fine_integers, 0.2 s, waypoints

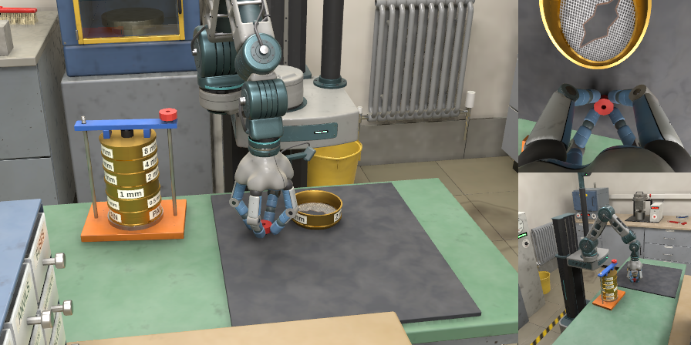R 490 -79 29, 0 0 -100, 90 -45 0, 27, tips 0 -23 157, 21 0 157, 0 23 157, -25 0 157. Base. Camera 1612 -211 707, -89 10 -45, 11 99 0
48972,-7876,2903,26689,16538,-4,2710,0,-2307,15654,2135,0,15686,0,2303,15658,-2469,0,15684,0,0,0

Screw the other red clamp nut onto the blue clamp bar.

48975,-7878,3994,26688,16538,-4,1222,0,-925,15036,-54,0,14525,0,226,14546,-269,0,14660,-3,0,-5
